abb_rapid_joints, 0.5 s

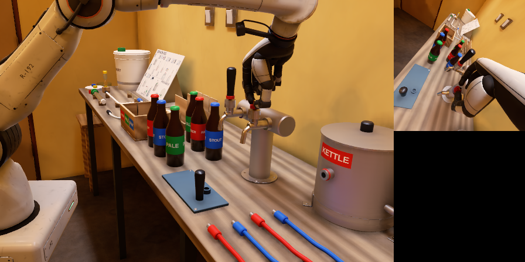R joints -5 34 61 3 106 -130, 665 181 240, 2 0 -100, -15 99 0, 10, tips 25 44 155, 25 89 157, 9 61 105, -14 57 94, -31 56 84. Torso joints 412. Base. Camera 449 -704 467, 7 95 -31, 100 -6 1
MoveAbsJ [-4.7,33.6,60.7,3.0,106.4,-130.1], vmax, fine, tool0;
g_MoveTo 9.9;
Set_thumb [24.6,44.1,154.9];
Set_index [24.9,89.2,156.7];
Set_middle [9.2,61.3,105.0];
Set_ring [-14.2,57.3,93.9];
Set_little [-30.8,55.5,84.3];
Set_torso [412.0];
Set_base [0.0,0.0,0.0];

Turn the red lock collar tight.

MoveAbsJ [-5.4,40.1,50.5,-5.1,120.6,-142.5], vmax, fine, tool0;
g_MoveTo 6.8;
Set_thumb [24.6,45.0,154.0];
Set_index [25.6,83.7,156.8];
Set_middle [9.1,61.4,104.7];
Set_ring [-14.3,57.4,94.1];
Set_little [-30.4,55.5,84.3];
Set_base [-0.2,0.0,0.0];
